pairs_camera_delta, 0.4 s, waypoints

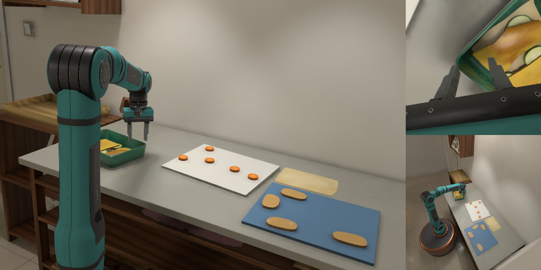R -257 11 1472, -8 94 34, -93 6 -36, 51. Camera 600, 7 -94 -33

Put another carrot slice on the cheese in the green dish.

position x=+180 y=+20 z=-19 rotation rx=-0.3 ry=+0.1 rz=-0.4 grip=+3
